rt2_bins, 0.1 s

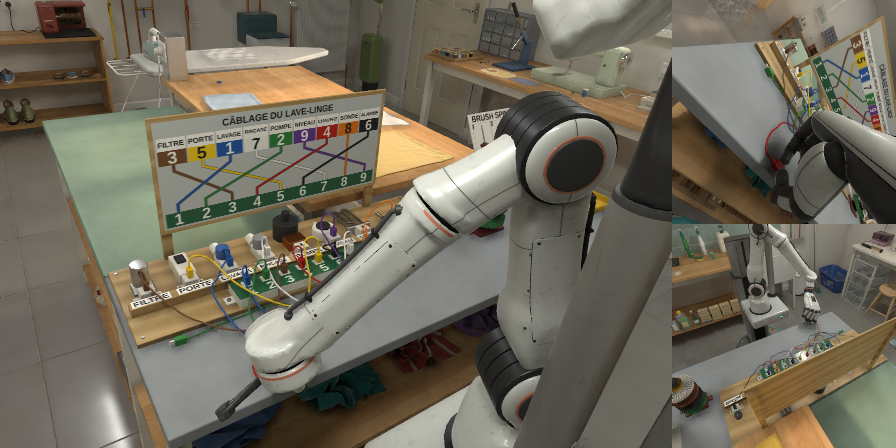R 371 214 10, 5 -43 -90, 100 -3 8, 3, tips 24 47 155, 26 78 158, 9 64 89, -14 61 80, -31 60 72. Base. Camera -200 540 727, 70 -50 -51, -55 -83 6

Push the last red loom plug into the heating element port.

0 128 128 127 113 128 128 255 128 128 128 128 128 128 128 128 128 128 128 128 128 128 128 128 128 128
